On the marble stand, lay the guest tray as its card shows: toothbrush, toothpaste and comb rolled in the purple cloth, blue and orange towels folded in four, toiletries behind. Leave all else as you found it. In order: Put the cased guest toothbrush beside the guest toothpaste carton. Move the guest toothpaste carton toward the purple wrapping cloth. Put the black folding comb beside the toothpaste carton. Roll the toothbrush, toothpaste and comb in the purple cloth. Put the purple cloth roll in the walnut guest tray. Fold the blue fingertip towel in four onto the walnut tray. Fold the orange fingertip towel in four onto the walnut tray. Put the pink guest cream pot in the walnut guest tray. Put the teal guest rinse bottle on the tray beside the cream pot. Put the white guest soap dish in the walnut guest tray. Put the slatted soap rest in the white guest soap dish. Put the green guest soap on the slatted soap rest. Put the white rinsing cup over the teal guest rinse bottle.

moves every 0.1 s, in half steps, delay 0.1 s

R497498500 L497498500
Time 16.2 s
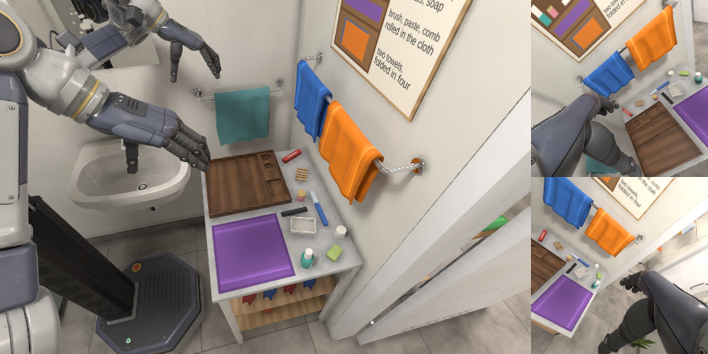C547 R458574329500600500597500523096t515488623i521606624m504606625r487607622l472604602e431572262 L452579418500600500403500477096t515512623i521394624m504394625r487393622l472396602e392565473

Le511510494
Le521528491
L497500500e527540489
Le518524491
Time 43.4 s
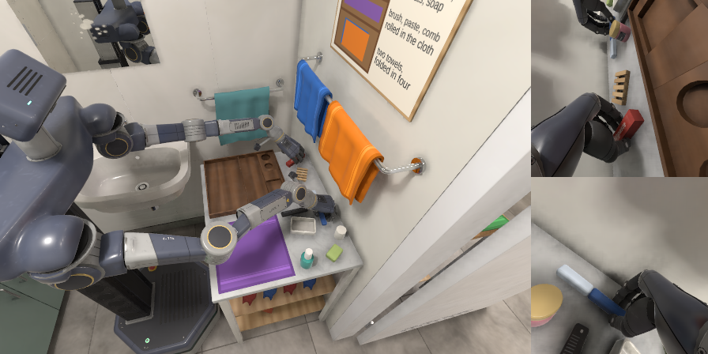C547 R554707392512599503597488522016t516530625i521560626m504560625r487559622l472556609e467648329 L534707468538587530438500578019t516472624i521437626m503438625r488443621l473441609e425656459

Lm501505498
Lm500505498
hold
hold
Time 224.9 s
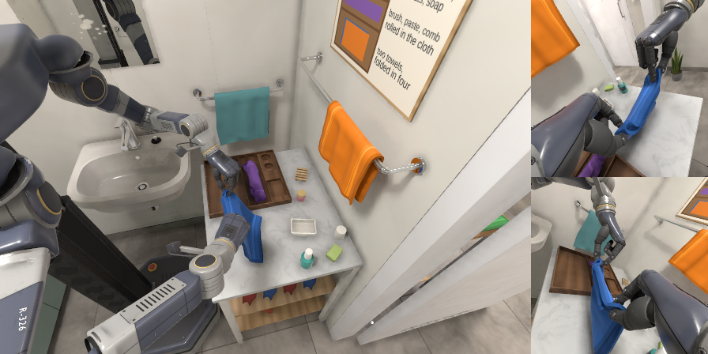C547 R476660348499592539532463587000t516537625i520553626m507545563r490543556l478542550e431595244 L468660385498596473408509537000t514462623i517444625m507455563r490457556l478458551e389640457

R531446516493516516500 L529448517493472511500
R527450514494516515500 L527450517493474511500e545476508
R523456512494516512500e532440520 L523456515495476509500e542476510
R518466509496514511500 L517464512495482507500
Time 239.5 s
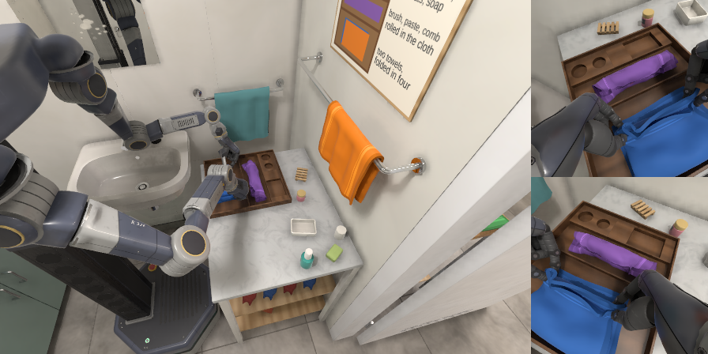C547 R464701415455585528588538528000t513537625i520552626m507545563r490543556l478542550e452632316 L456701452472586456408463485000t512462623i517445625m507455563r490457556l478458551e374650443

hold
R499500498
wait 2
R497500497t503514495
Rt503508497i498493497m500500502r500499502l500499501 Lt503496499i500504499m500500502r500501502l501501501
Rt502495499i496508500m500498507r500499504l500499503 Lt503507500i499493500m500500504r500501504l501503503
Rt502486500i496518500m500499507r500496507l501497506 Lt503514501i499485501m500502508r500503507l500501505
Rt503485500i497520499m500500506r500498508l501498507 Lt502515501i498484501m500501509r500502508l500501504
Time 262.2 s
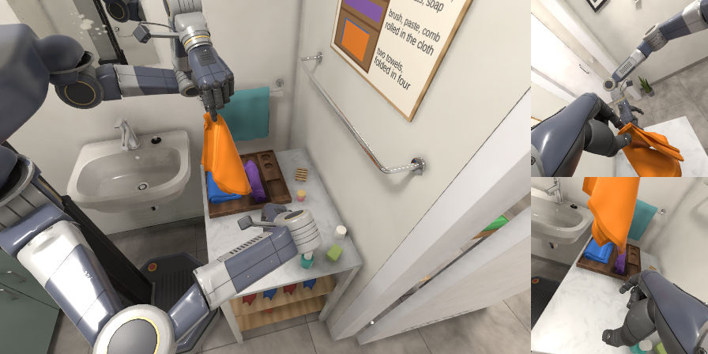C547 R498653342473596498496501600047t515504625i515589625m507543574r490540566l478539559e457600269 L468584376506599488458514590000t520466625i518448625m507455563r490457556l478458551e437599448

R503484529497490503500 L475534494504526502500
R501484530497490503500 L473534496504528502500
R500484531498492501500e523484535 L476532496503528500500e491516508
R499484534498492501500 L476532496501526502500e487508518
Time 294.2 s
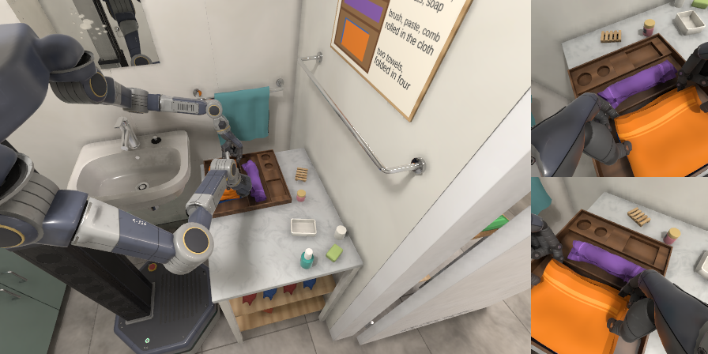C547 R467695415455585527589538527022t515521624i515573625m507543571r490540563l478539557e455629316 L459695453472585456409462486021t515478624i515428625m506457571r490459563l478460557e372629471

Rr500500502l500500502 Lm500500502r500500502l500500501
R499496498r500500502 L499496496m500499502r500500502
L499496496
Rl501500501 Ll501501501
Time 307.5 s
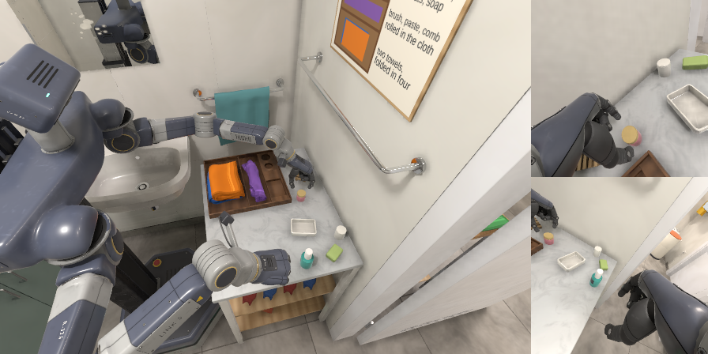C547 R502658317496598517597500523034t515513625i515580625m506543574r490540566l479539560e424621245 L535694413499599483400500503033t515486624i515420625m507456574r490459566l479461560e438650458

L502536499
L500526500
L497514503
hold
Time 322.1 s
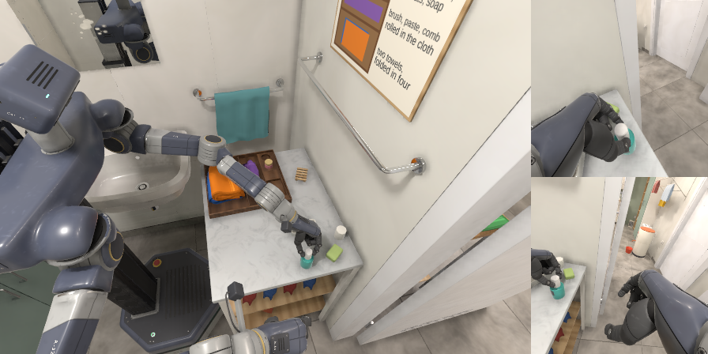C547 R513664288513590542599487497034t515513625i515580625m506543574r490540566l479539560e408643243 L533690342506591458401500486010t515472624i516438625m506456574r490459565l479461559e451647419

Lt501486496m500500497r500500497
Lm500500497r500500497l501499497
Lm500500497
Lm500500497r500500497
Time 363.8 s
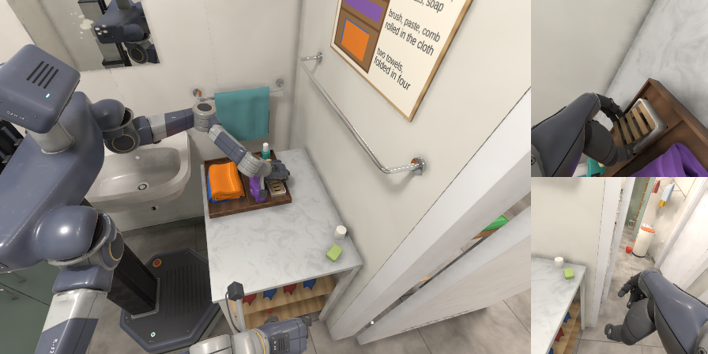C547 R513664288513590542599487497034t515513625i515580625m506543574r490540566l479539560e408642242 L509698428490590543403500478046t515483624i524423625m506422625r490458556l478458551e438642461

L497504500
hold
hold
L497500503
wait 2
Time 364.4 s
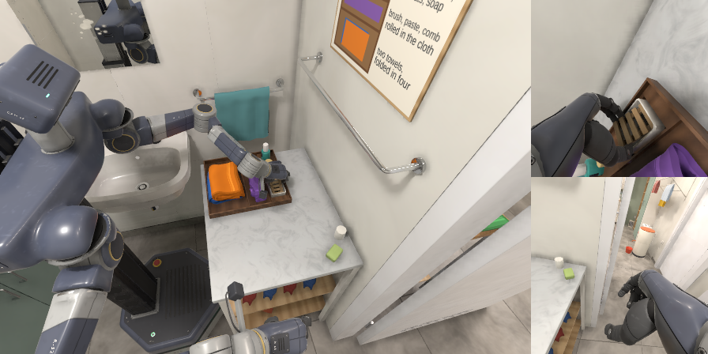C547 R513664288513590542599487497034t515513625i515580625m506543574r490540566l479539560e408642242 L509699428490590543403500478046t515483624i524423625m506422625r490458556l478458551e438642461

hold
Lt501494500i500503500m500503500
Lt500501500i500501500m500501500
Lt500501500i500498500m500498500
Lt500502500i500497500m500497500
Lt500503500i500495500m500495500
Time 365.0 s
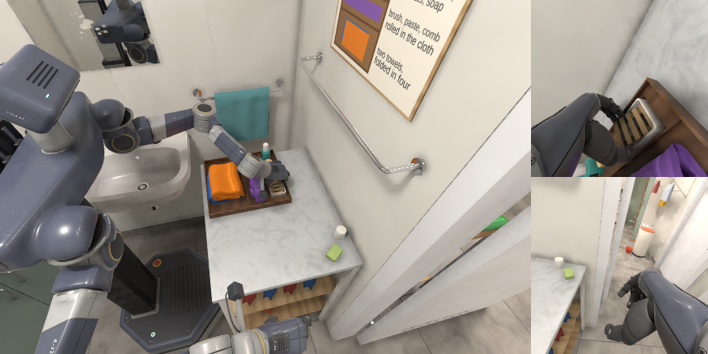C547 R513664288513590542599487497034t515513625i515580625m506543574r490540566l479539560e408642242 L509699428490590543403500478049t515485625i524422625m506421625r490458556l478458551e438642461

Lm500497500
Li500496500
Lt500502500i500499500r500500503l501502502
Lr500501504l500501503
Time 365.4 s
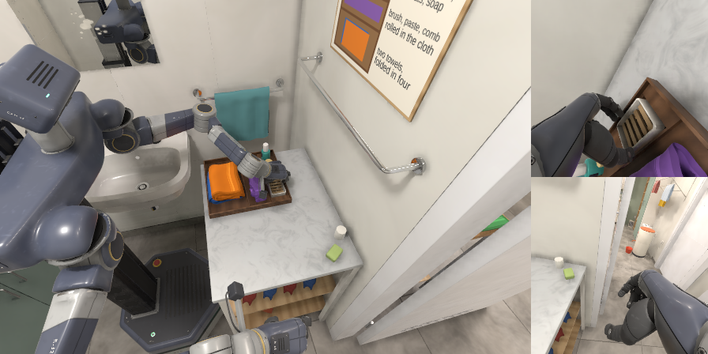C547 R513664288513590542599487497034t515513625i515580625m506543574r490540566l479539560e408642243 L509699428490590543403500478055t515488625i524417625m507418625r490458556l478458551e438642461

Li500501500r500502507l501502506
Ll500500504
Lr500500504l500500502
Lr500500502l500500502
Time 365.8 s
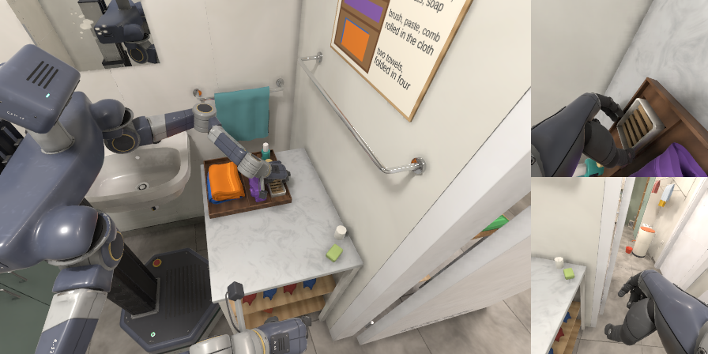C547 R513664288513590542599487497034t515513625i515580625m506543574r490540566l479539560e408642242 L509699428490590543403500478056t515489625i524418625m507418625r490460563l478460556e438642461

L498494501r500500502
L498486501r500500502
L498476501r500500502l500500501
L498468501e501478504
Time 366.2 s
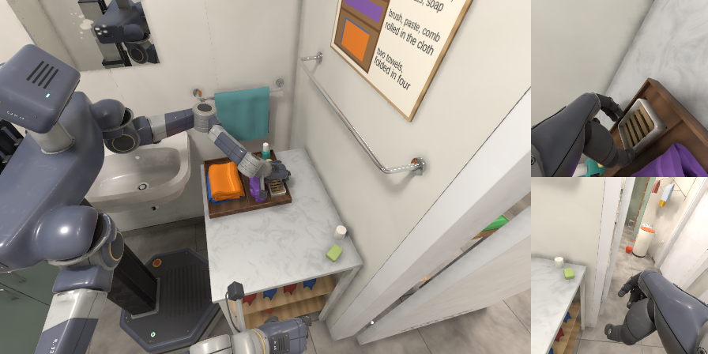C547 R513664288513590542599487497034t515513625i515580625m506543574r490540566l479539560e408642242 L509697428490590543403500478056t515489625i524418625m507418625r490459565l478460558e438641461

L498462501
L496460501l501501501
L497464503
L498474501
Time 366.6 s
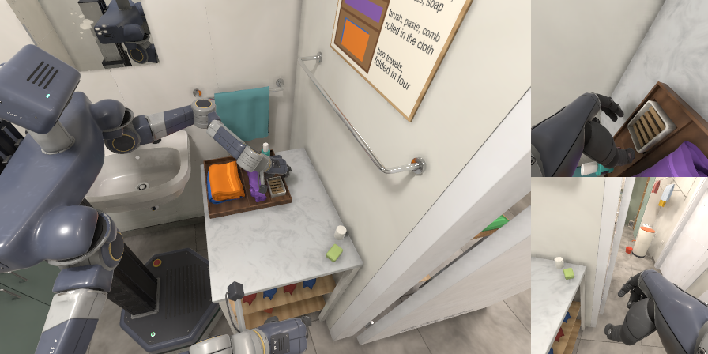C547 R513664288513590542599487497034t515513625i515580625m506543574r490540566l479539560e408642242 L509689428490590543403500478056t515489625i524418625m507418625r490459566l478461559e439637462

L498484501
hold
hold
hold
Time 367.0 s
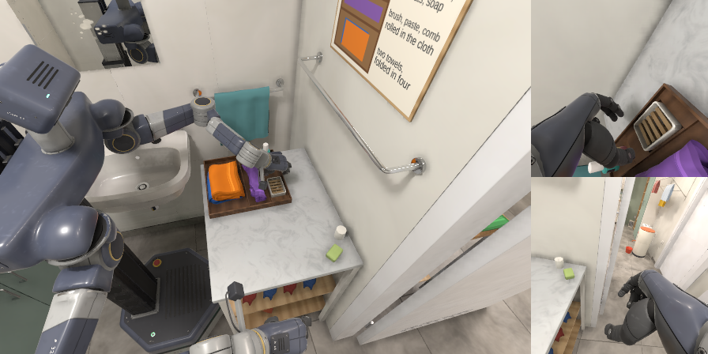C547 R513664288513590542599487497034t515513625i515580625m506543574r490540566l479539560e408642242 L509687428490590543403500478056t515489625i524418625m507418625r490459566l479461559e439636462

R508502517500506500500 L493488503497500500500
R519506533500512500500 L486478508496500498500
R531512552498516501500 L480468516493498498500
R542518564498520504500 L475458520492496499500
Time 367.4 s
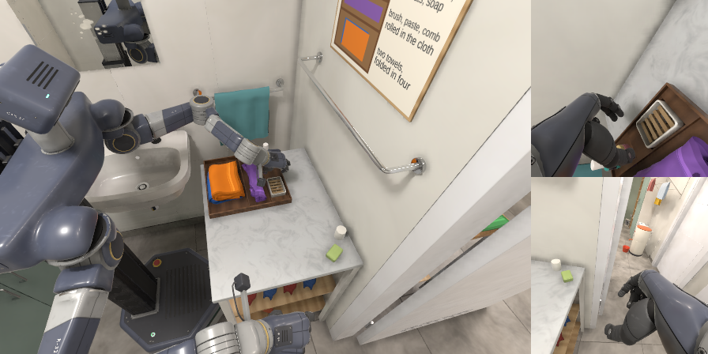C547 R517666294516590541599487490034t515513625i515580625m506543574r490540566l479539560e413640243 L507683429491591540403500477056t515489625i524418625m507418625r490459566l479461559e436635465

R549520573498524504500 L470448524490496498500e477478529
R553522578497526503500 L467444526490498498500e471474534
R552522577497526503500 L464442529490498498500e468478534
R548522572498526504500 L463442530489496496500e467482532
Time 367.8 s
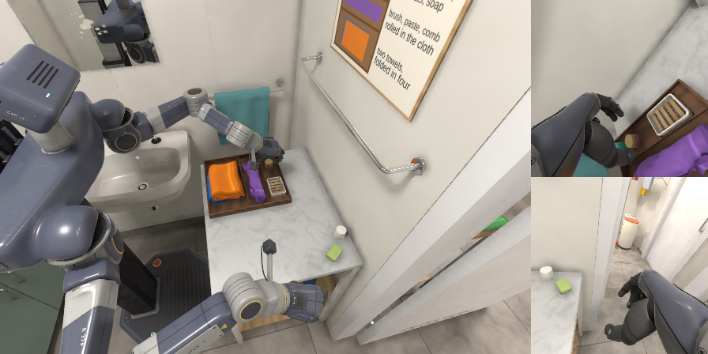C547 R529671310520591536596490472034t515513625i515580625m506543574r490540566l479539560e433636248 L500671434492594533403500475056t515489625i524418625m507418625r490459566l479461559e430630473

R544522564498524504500 L463440530487496497500e464482532
R539522558497522503500 L461438531487496497500
R534520552498520504500 L458438534487496497500
R532520549498516504500 L458438534489496499500
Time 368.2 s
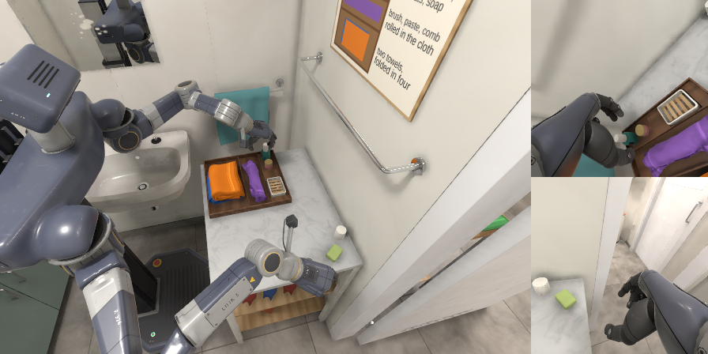C547 R538676323522592531590493457034t515513625i515580625m506543574r490540566l479539560e450636259 L492658441494597524404501472056t515489625i524418625m507418625r490459566l479461559e421627480

R529522546498516504500e556500553 L458438537490496498500
R528522544500516503500e552496555 L456436538489496496500
R528518541500516503500e547500555 L455436539487496497500
R527518540498514504500 L454436542487496497500e451480522
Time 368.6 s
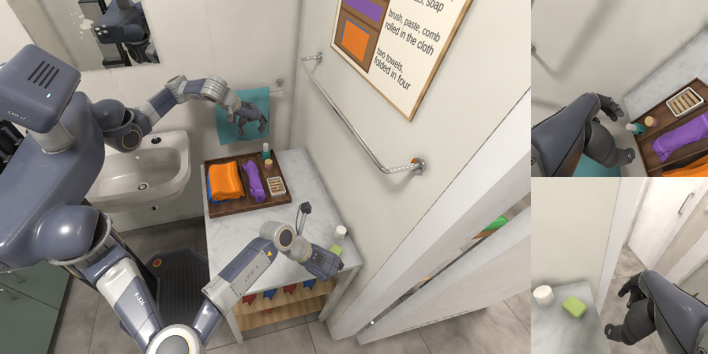C547 R545681333523593528584495447034t515513625i515580625m506543574r490540566l479539560e461636271 L483644449496599516405501469056t515489625i524418625m507418625r490459566l479461559e411624486

R526520538498514504500 L453434543487494497500e436460523
R525520537500514503500 L453432543488494494500e437466520
R522520534500512503500 L451434545488496494500e454494514
R521518529498510501500 L450434546487496497500
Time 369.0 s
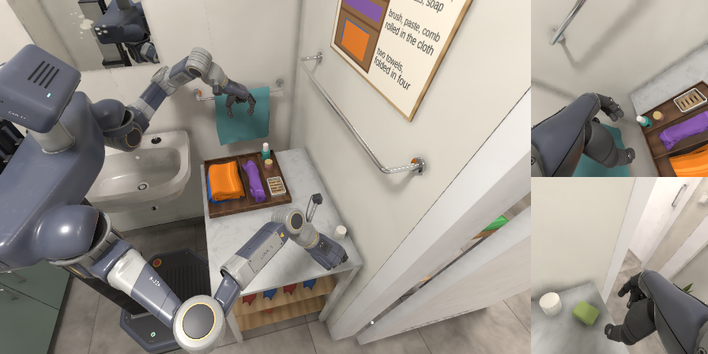C547 R551685341522594525579498439034t515513625i515580625m506543574r490540566l479539560e468637283 L473630458499600506406501466056t515489625i524418625m507418625r490459566l479461559e398619490

R519518526498510501500 L448434547487494497500
R516516523500510503500 L446432548486494496500
R511514517500508503500 L450436546489496496500e471496505
R507514512500506503500 L454444542490496498500e481494502
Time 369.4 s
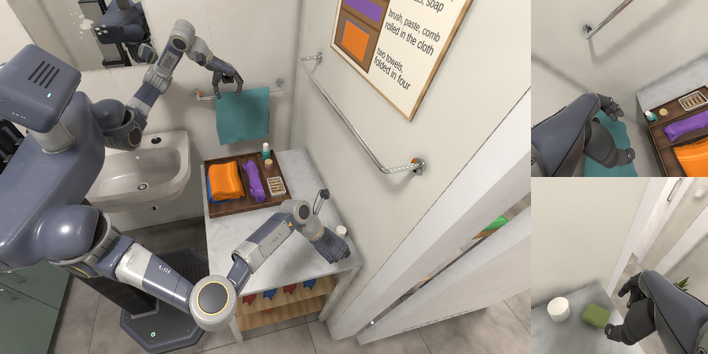C547 R555689346522595523574499433034t515513625i515580625m506543574r490540566l479539560e472638292 L462616468502600497407501462056t515489625i524418625m507418625r490459566l479461559e390618492

R503512507 L464456532493496498500e496500501
R503508503500502500500 L475468523493498498500
L488482510
R500500500 L494494502
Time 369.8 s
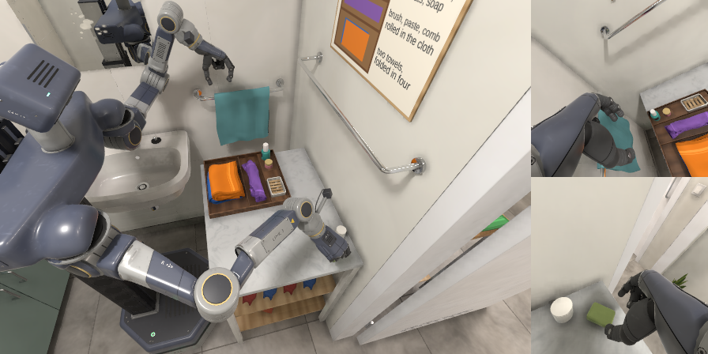C547 R556692347522595522573499432034t515513625i515580625m506543574r490540566l479539560e473639294 L457609474504600491408500461056t515489625i524418625m507418625r490459566l479461559e388618492

hold
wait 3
R497498497 L499498496
R499498496
L499498496
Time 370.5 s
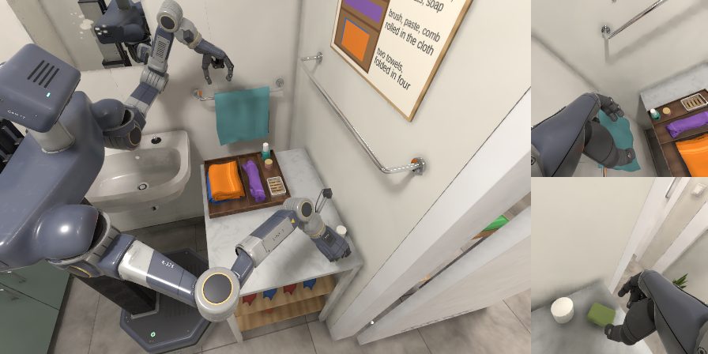C547 R556692347522595522573499432034t515513625i515580625m506543574r490540566l479539560e473639294 L457609473504600492408500461056t515489625i524418625m507418625r490459566l479461559e388618492

hold
hold
hold
R501504502
R504512505
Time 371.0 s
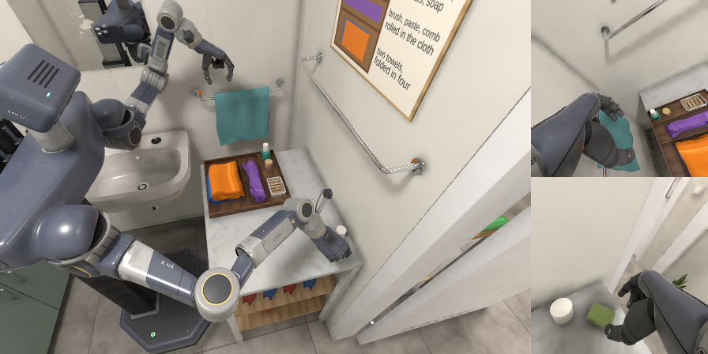C547 R556692347522595522573499432034t515513625i515580625m506543574r490540566l479539560e473639295 L457609473504600492408500461056t515489625i524418625m507418625r490459566l479461559e388618492

R508522509
R509530511
R508536509500502500500
R505538506
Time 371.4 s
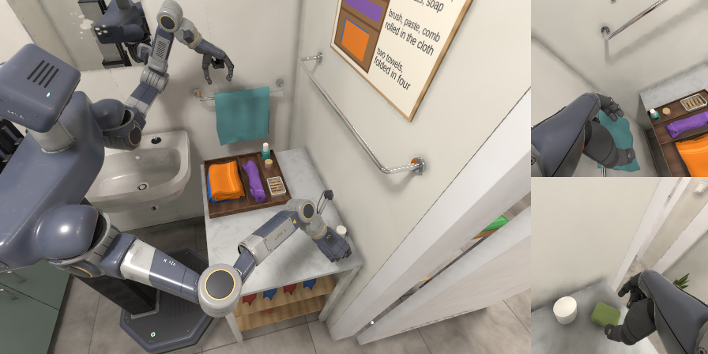C547 R558697349522595522573499432034t515513625i515580625m506543574r490540566l479539560e473643299 L457609473504600492408500461056t515489625i524418625m507418625r490459566l479461559e388618492

R503536503
R500534500
R497526497
R496518498
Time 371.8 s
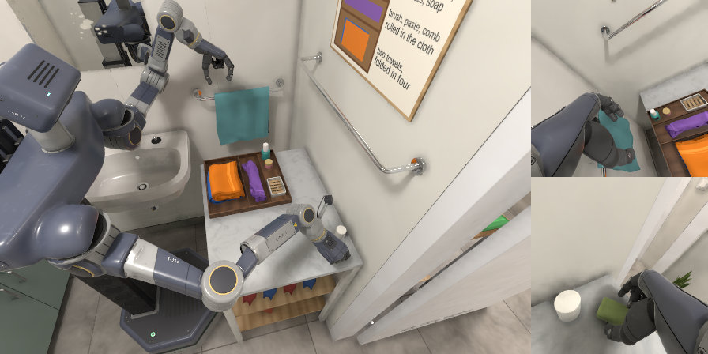C547 R559705350522595522573499431034t515513625i515580625m506543574r490540566l479539560e473647301 L457609473504600492408500461056t515489625i524418625m507418625r490459566l479461559e388618492

R499508498
R499502498
hold
hold
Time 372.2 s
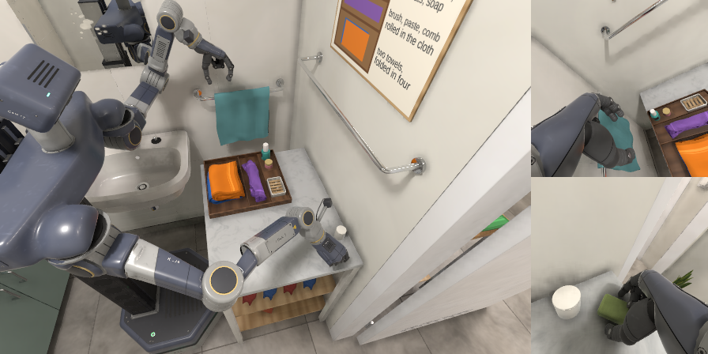C547 R559707350522595522573499431034t515513625i515580625m506543574r490540566l479539560e473647301 L457609473504600492408500461056t515489625i524418625m507418625r490459566l479461559e388618492

Rt500509500i500492500
Rt500513500i500488500
Rt500512500i500488500
Rt500502499i500497499
Rt501506498i501494498m500500498r500500498l500500498
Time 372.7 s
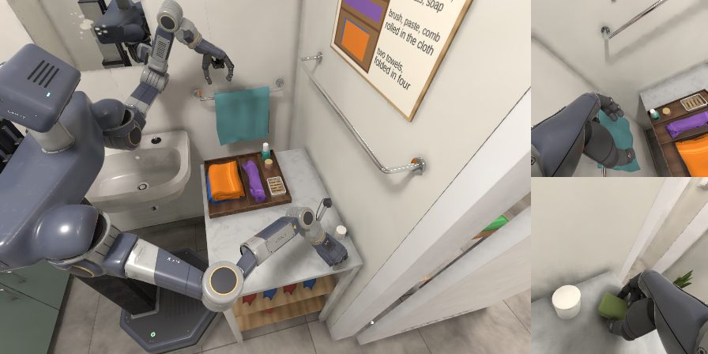C547 R559707350522595522573499431021t515522625i515572626m506543574r490540566l479539560e473647301 L457609473504600492408500461056t515489625i524418625m507418625r490459566l479461559e388618492

Rt501509498i501491498m501500497r500500497
Rl501500497
Rm500500497r500500497
Rt501509498i501490498m500500497r500500497l501501497
Rm500500497
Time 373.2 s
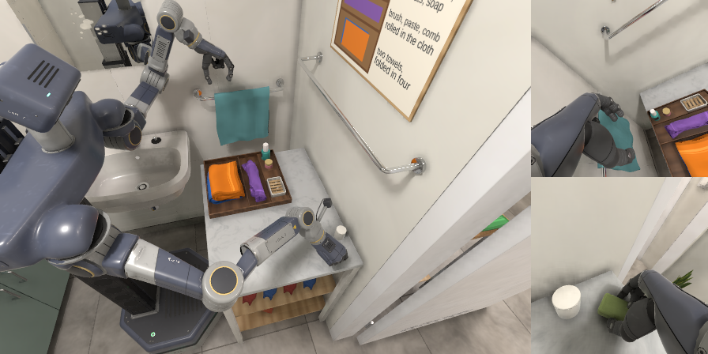C547 R559707350522595522573499431020t515523624i515571625m506543571r490540562l479539556e473647301 L457609473504600492408500461056t515489625i524418625m507418625r490459566l479461559e388618492

Rm500500497r500500497l500500498
R496490498m500500497l500500498
R495478497500498500500m500500497r500501497l500500498e503484495
R492462496500496500500
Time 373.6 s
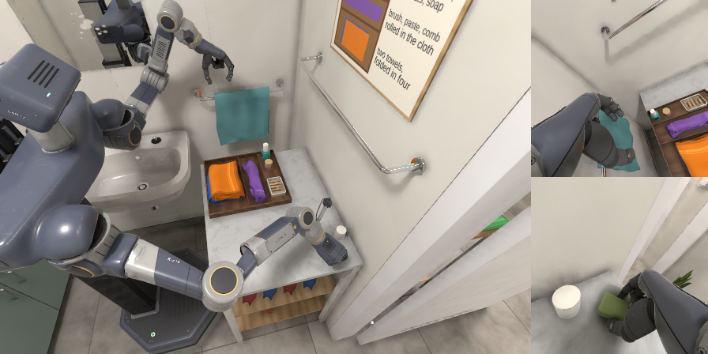C547 R559706350522595522573499431020t515523624i515571625m506543567r490540559l479540554e473646300 L457609473504600492408500461056t515489625i524418625m507418625r490459566l479461559e388618492

R489450496500494500500m500500497r500501498l500501498
R484450500501492502500
R478456505501488502500t500509498m500501498r499501498
R471464518500482500500
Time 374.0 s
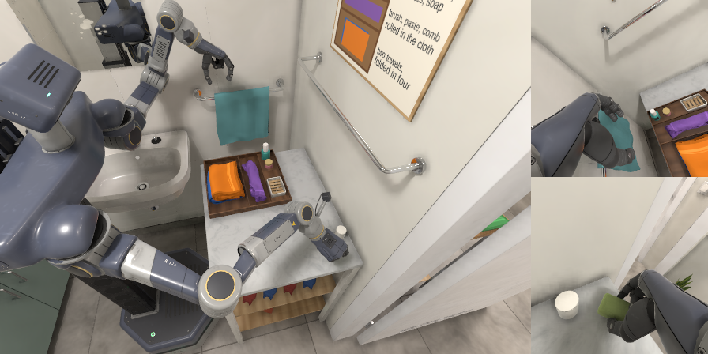C547 R556696350520595523576500435020t515523624i515571625m506543564r490541557l479541551e472642295 L457609473504600492408500461056t515489625i524418625m507418625r490459566l479461559e388618492

R464468532500478500500m500502499r499501499l500501499e499484486
R457472545500476500500e498484488
R453474556500474500500e500490497
R451478563500472500500e501490502
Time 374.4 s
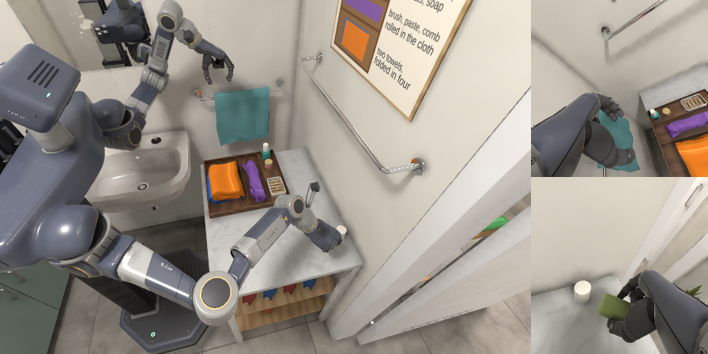C547 R548690358516595526586499449021t515523624i515571625m506545562r490542556l478542551e472639293 L457609473504600492408500461056t515489625i524418625m507418625r490459566l479461559e388618492

R448482570501470502500
R448486570501472502500
R453488569502474499500
R456492566502474499500e506498521
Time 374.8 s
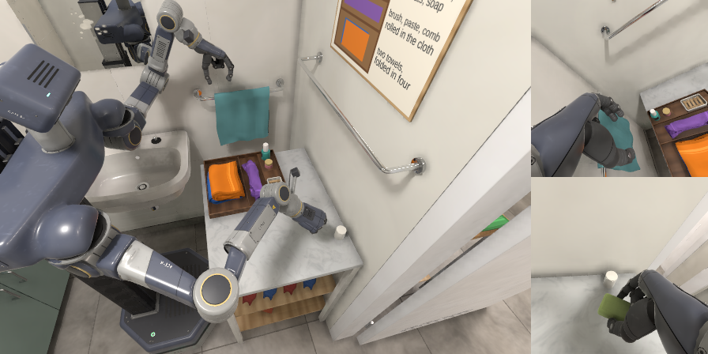C547 R537686373510595529595500468021t515523624i515571625m506546562r490542556l478542551e473638295 L457609473504600492408500461056t515489625i524418625m507418625r490459566l479461559e388618492

R456496564500476500500e507496525
R458498562500478500500e507500528
R459500567501478502500e507502531
R460500568501478502500e507502538
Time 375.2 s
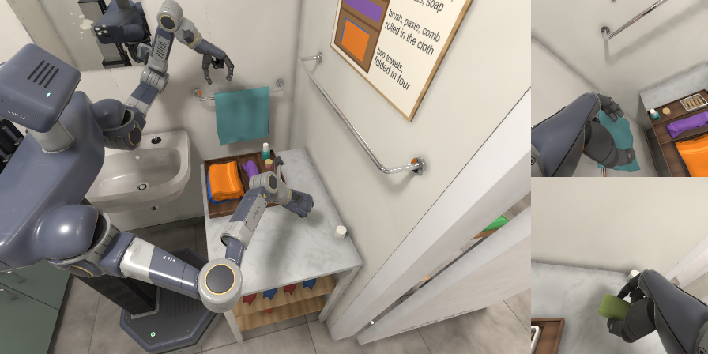C547 R528686388505595530599499486021t515523624i515571625m506546562r490542556l478542551e475638301 L457609473504600492408500461056t515489625i524418625m507418625r490459566l479461559e388618492

R461500570500478500500e507500541
R461500570500478500500e505502542
R461500570502480499500e504504543
R465502565502480499500e504502546
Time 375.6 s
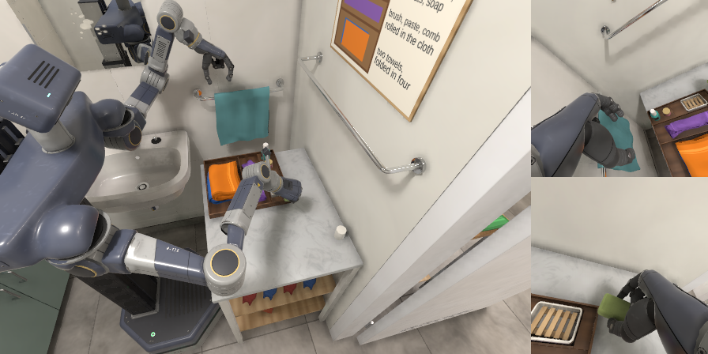C547 R519686404499595531600500502021t515523624i515571625m506546562r490542556l478542551e476638311 L457609473504600492408500461056t515489625i524418625m507418625r490459566l479461559e388618492

R468504562500482500500e501504543
R473504555500484500500e500504541
R478504549500486500500e499504540
R483514539502488499500e498508532
